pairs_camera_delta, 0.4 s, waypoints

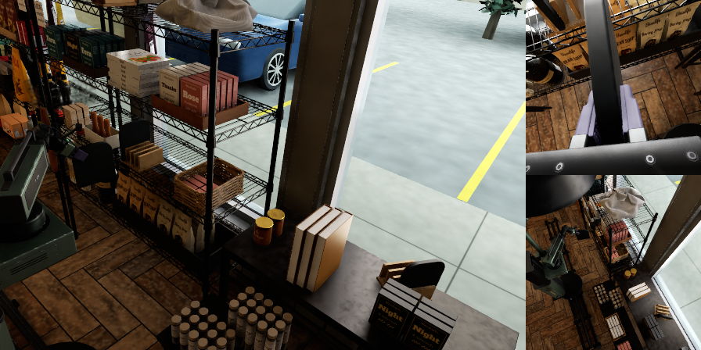R -762 -84 1623, 46 40 79, 66 44 -61, 18. Base. Camera 1007, 10 -85 -51

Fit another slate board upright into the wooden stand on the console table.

position x=+0 y=-1 z=-3 rotation rx=+0.7 ry=+0.4 rz=-0.6 grip=-18 | base forward=+0 left=-75 turn_left=+0.1
